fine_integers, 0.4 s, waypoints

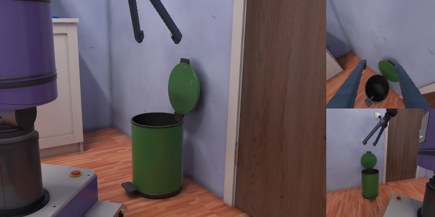R 665 -274 715, 70 -10 -71, -14 -99 0, 152. Camera -805 -672 777, 94 24 -24, 25 -97 0
66513,-27352,71462,28458,-1998,11754,15227

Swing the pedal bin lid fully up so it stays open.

66337,-27240,72387,28461,-1998,11745,19000
